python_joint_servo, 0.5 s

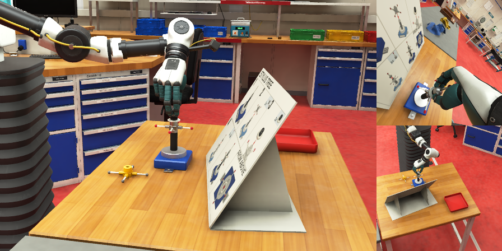R joints 60 -8 36 -40 -107 104, 603 -259 154, -1 0 -100, -26 -97 0, 16, tips 16 32 124, 24 61 125, 6 63 125, -10 43 56, -22 42 51. Torso joints 408. Base. Camera 619 -1398 437, 2 96 -28, 100 -1 2
arm.servo_j([1.041, -0.134, 0.623, -0.696, -1.863, 1.814])
arm.gripper.move(0.016)
arm.move_thumb(0.016, 0.032, 0.124)
arm.move_index(0.024, 0.061, 0.125)
arm.move_middle(0.006, 0.063, 0.125)
arm.move_ring(-0.010, 0.043, 0.056)
arm.move_little(-0.022, 0.042, 0.051)
torso.move(0.408)
base.move(0.000, 0.000, 0.000)

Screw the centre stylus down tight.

arm.servo_j([0.710, -0.122, 1.282, -0.618, -1.583, 0.845])
arm.gripper.move(0.024)
arm.move_thumb(0.016, 0.028, 0.124)
arm.move_index(0.024, 0.065, 0.125)
arm.move_middle(0.006, 0.067, 0.125)
arm.move_ring(-0.010, 0.042, 0.056)
